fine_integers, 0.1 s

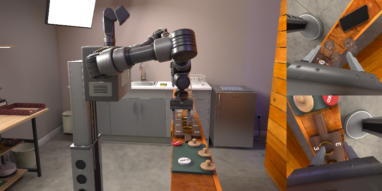R 439 -122 1071, 1 0 -100, -100 0 -1, 59. L 439 311 1198, 0 0 -100, 91 41 0, 82. Base. Camera 399 -1245 1431, -13 97 -19, 99 13 -1
43889,-12228,107120,-22146,22200,-43,5888,43890,31052,119771,17045,26384,-71,8200,0,0,0

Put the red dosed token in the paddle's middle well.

42919,-18095,107006,-22183,22248,-40,5888,43894,31067,119764,17045,26387,-57,8200,-8,0,-1
